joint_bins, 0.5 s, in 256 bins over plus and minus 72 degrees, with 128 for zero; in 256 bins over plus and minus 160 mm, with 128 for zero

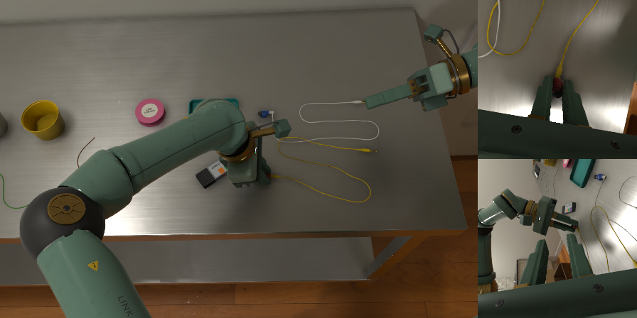R joints 83 33 -77 67 -53 73 -40, 592 -60 151, -7 95 -30, 47 -24 -85, 26. L joints 109 34 -121 89 136 -61 137, 530 141 20, -6 -35 -93, -99 15 0, 14. Torso joints 284. Camera 178 182 811, 44 1 -90, -9 -99 -5

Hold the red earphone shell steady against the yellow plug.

128 128 128 128 128 128 128 60 127 128 128 127 127 129 127 0 128
